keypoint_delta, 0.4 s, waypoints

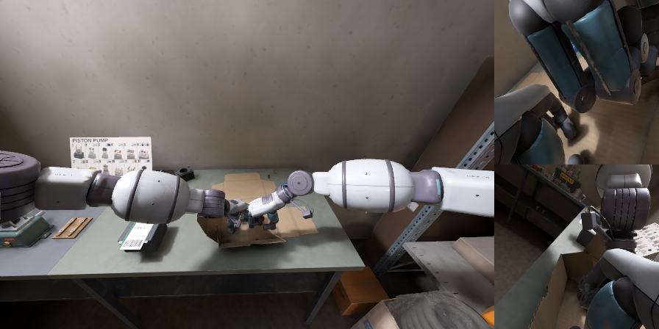R 36 551 404, -14 99 1, -99 -14 -1, 7, tips 24 25 133, 30 52 80, 9 54 93. L -38 623 475, 0 100 0, -50 0 -87, 13, tips 24 -34 131, 26 -81 132, 9 -54 91. Base. Head 0 33. Camera 622, 0 54 84, 100 0 0

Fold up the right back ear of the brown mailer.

R546483576495499500504501499t500500500i500500500m500500500 L499507500497499495502499503t500503502i499496503m500500500 B500499500
